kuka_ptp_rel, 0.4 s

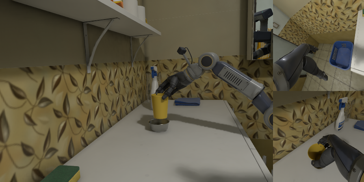R joints 79 35 -16 93 10 -70 61, 351 -711 154, 69 -17 -70, -25 -97 0, 67, tips 15 7 124, 21 89 125, 4 87 125, -12 82 122, -27 84 109. L joints -53 69 33 81 -49 -99 2, 551 -28 249, 0 0 -100, -100 0 0, 96, tips 15 12 123, 21 -106 124, 4 -106 125, -13 -107 122, -28 -104 102. Torso joints 586. Camera 831 -1 304, -45 -88 -15, -88 46 -6

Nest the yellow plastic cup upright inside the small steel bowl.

R: PTP_REL {A1 -0.47, A2 -1.73, A3 0.21, A4 -3.64, A5 -0.43, A6 5.20, A7 -0.76}
R: GRIP(51.8)
L: PTP_REL {A1 -0.01, A2 -0.01, A3 -0.01, A4 0.06, A5 0.00, A6 -0.03, A7 -0.02}
